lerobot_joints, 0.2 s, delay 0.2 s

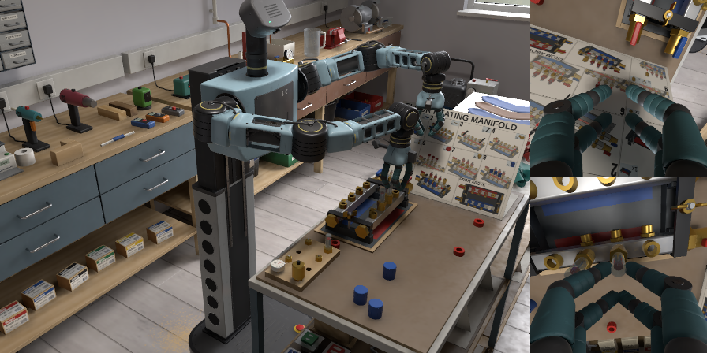R joints 84 -12 -84 57 -98 93 166, 470 125 136, 0 0 -100, 14 99 0, 11, tips 19 -14 130, 19 13 131, -19 5 128, -19 -6 128. L joints 111 70 -101 100 -82 97 -135, 463 362 231, 1 -1 -100, -97 -26 0, 15, tips 19 15 131, 19 -16 131, -19 -15 131, -19 16 131. Torso joints 741. Base. Camera 996 -1211 889, -54 71 -46, 80 60 -2
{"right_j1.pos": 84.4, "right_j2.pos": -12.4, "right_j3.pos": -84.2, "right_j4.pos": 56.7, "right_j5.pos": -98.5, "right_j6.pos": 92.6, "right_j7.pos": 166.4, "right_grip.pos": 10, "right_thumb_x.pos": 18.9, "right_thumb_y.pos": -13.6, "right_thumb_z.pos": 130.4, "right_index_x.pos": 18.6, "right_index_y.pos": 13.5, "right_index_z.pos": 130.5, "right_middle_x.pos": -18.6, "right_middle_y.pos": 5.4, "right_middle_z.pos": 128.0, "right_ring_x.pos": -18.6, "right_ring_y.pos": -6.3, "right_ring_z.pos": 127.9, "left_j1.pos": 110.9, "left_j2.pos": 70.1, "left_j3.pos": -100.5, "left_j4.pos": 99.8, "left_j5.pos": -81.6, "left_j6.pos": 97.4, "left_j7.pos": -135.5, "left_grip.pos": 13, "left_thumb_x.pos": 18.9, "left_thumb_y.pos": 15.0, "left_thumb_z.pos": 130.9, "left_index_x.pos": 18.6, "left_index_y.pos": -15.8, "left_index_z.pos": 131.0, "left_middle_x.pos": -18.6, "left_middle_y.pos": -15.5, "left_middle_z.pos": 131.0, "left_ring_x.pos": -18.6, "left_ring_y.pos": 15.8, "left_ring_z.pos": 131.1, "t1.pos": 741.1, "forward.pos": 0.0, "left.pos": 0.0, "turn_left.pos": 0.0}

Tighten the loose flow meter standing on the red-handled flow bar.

{"right_j1.pos": 84.8, "right_j2.pos": -13.4, "right_j3.pos": -84.5, "right_j4.pos": 55.6, "right_j5.pos": -98.1, "right_j6.pos": 92.3, "right_j7.pos": 153.5, "right_grip.pos": 27, "right_thumb_x.pos": 18.9, "right_thumb_y.pos": -24.1, "right_thumb_z.pos": 130.7, "right_index_x.pos": 18.6, "right_index_y.pos": 24.1, "right_index_z.pos": 130.9, "right_middle_x.pos": -18.6, "right_middle_y.pos": 19.3, "right_middle_z.pos": 129.9, "right_ring_x.pos": -18.6, "right_ring_y.pos": -19.2, "right_ring_z.pos": 129.8, "left_j1.pos": 111.0, "left_j2.pos": 70.2, "left_j3.pos": -100.5, "left_j4.pos": 99.9, "left_j5.pos": -81.6, "left_j6.pos": 97.4, "left_j7.pos": -135.5, "left_grip.pos": 13, "left_thumb_x.pos": 19.0, "left_thumb_y.pos": 14.6, "left_thumb_z.pos": 130.6, "left_index_x.pos": 18.6, "left_index_y.pos": -15.5, "left_index_z.pos": 131.2, "left_middle_x.pos": -18.6, "left_middle_y.pos": -15.5, "left_middle_z.pos": 131.1, "left_ring_x.pos": -18.6, "left_ring_y.pos": 15.8, "left_ring_z.pos": 131.1, "t1.pos": 741.1, "forward.pos": 0.0, "left.pos": 0.0, "turn_left.pos": 0.0}
